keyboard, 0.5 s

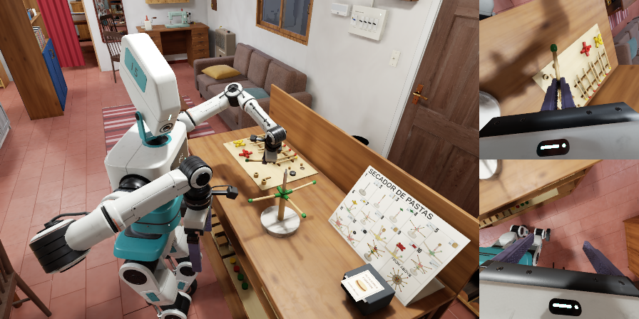R -98 659 540, 0 100 0, -11 0 -99, 128. L 126 779 1144, -9 83 54, 3 -54 84, 9. Base. Camera 949, 0 56 83, 100 -1 0

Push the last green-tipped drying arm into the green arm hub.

L> d11 r21 s87 i5 e38 l3 x9
